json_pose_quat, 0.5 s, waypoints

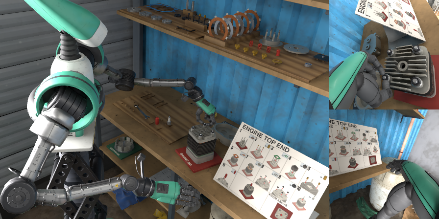R 383 -293 166, 51 29 -81, 84 -38 39, 96, tips 15 -21 118, 21 115 119, 4 116 120, -12 116 116, -28 111 97. L 582 156 167, 1 1 -100, -81 58 0, 5, tips 19 -32 106, 18 -60 108, 7 -45 63, -10 -42 57, -22 -42 51. Base. Camera 184 -1098 1038, 13 84 -52, 99 -12 5
{"right": {"position": [0.383, -0.293, 0.166], "rotation": [0.033, 0.772, 0.557, 0.304], "gripper": 0.096, "thumb": [0.015, -0.021, 0.118], "index": [0.021, 0.115, 0.119], "middle": [0.004, 0.116, 0.120], "ring": [-0.012, 0.116, 0.116], "little": [-0.028, 0.111, 0.097]}, "left": {"position": [0.582, 0.156, 0.167], "rotation": [0.006, -0.458, 0.889, 0.003], "gripper": 0.005, "thumb": [0.019, -0.032, 0.106], "index": [0.018, -0.060, 0.108], "middle": [0.007, -0.045, 0.063], "ring": [-0.010, -0.042, 0.057], "little": [-0.022, -0.042, 0.051]}, "base": [0.000, 0.000, 0.000]}

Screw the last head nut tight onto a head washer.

{"right": {"position": [0.383, -0.293, 0.165], "ring": [-0.012, 0.115, 0.117], "little": [-0.028, 0.113, 0.096]}, "left": {"position": [0.581, 0.157, 0.169], "rotation": [0.005, -0.455, 0.891, 0.006], "gripper": 0.008, "thumb": [0.018, -0.030, 0.106], "index": [0.017, -0.064, 0.108], "middle": [0.007, -0.043, 0.073], "ring": [-0.010, -0.040, 0.064], "little": [-0.021, -0.038, 0.056]}, "base": [0.000, 0.000, -0.001]}
